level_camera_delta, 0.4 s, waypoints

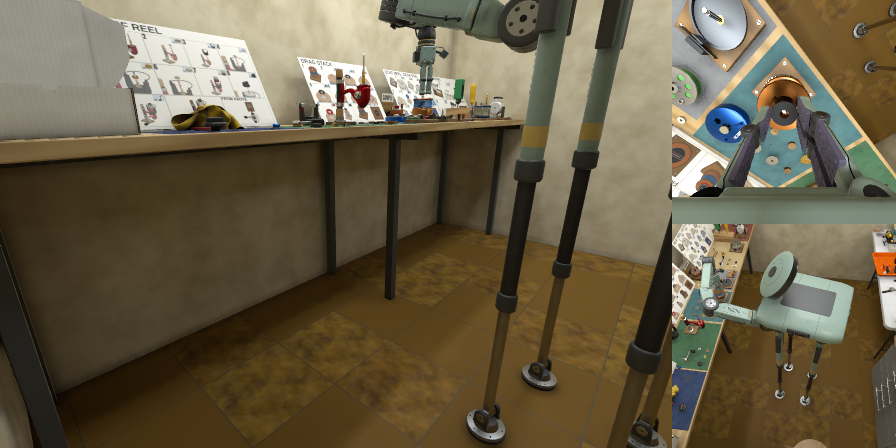R 347 -103 1416, 0 100 0, 5 0 -100, 33. Base. Camera 802, -1 30 95, 100 2 0

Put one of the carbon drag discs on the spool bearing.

R500507500500500500497 B500500500
